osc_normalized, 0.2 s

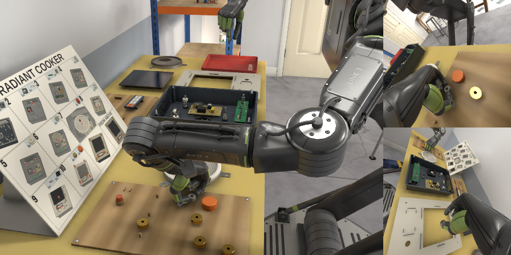R 383 -322 196, 1 1 -100, 53 85 1, 6, tips 15 32 125, 16 61 125, 6 43 74, -10 41 66, -22 39 59. L 407 368 -3, 0 -1 -100, 59 81 0, 6, tips 17 -30 106, 18 -60 107, 6 -44 74, -10 -41 66, -22 -39 59. Base. Camera 293 965 506, 16 -87 -47, -98 -18 0

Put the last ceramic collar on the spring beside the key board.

[0.000, 0.000, 0.000, 0.000, 0.000, 0.000, 0.88, 0.000, 0.000, 0.000, 0.000, 0.000, 0.000, 0.000, 0.000, 0.000, 0.000, 0.000, 0.000, 0.000, 0.000, 0.000, 0.000, 0.000, 0.000, 0.000, 0.000, 0.000, 0.99, 0.000, -0.013, -0.006, 0.000, 0.008, -0.006, 0.000, 0.000, -0.006, 0.000, -0.001, -0.013, 0.006, 0.000, -0.015, 0.000, 0.000, 0.000]
